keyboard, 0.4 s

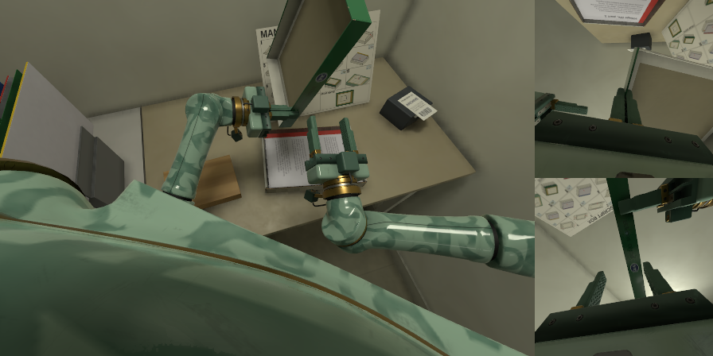R 125 363 308, -10 -22 97, -96 -25 -16, 66. L 64 431 402, 95 24 21, -15 -22 96, 1. Base. Camera 1477, 0 89 45, 100 0 0

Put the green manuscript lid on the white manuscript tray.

R> d1 L> d12 f2 s14 k1 e1 x1
